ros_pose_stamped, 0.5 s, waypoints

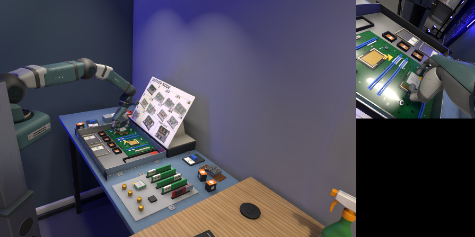R 581 -206 879, -1 -29 -96, -74 64 -19, 19, tips 18 23 107, 17 69 108, 6 45 63. Base. Camera -627 -725 1548, 90 14 -40, 20 -98 9
pose: {position: {x: 0.5808, y: -0.2059, z: 0.8793}, orientation: {x: 0.401, y: -0.904, z: 0.133, w: 0.065}}
gripper: {position: 0.0189}
thumb: {thumb_x: 0.0176, thumb_y: 0.0231, thumb_z: 0.1070}
index: {index_x: 0.0170, index_y: 0.0693, index_z: 0.1076}
middle: {middle_x: 0.0062, middle_y: 0.0448, middle_z: 0.0629}
base: {forward: 0.0000, left: 0.0000, turn_left: 0.000}

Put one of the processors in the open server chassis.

pose: {position: {x: 0.5808, y: -0.2083, z: 0.8791}, orientation: {x: 0.400, y: -0.904, z: 0.133, w: 0.063}}
gripper: {position: 0.0035}
thumb: {thumb_x: 0.0176, thumb_y: 0.0299, thumb_z: 0.1045}
index: {index_x: 0.0180, index_y: 0.0627, index_z: 0.1048}
middle: {middle_x: 0.0062, middle_y: 0.0448, middle_z: 0.0628}
